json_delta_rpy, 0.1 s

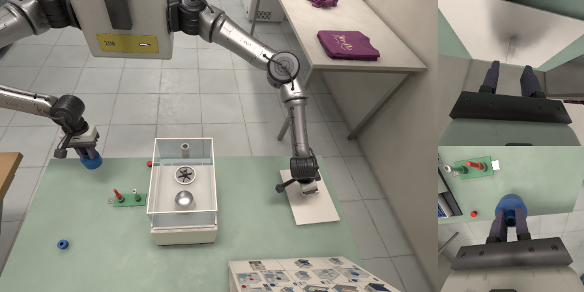R 432 -127 187, 21 1 -98, 7 -100 0, 19. L 527 676 96, -4 47 -88, -100 -6 1, 42. Base. Camera 894 244 877, -58 10 -81, 6 99 8

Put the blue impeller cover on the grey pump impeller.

{"right": {"position": {"x": 4.8, "y": 15.3, "z": 17.0}, "rotation": {"roll": 0.0, "pitch": 0.0, "yaw": 1.9}, "grip": 0.00}}
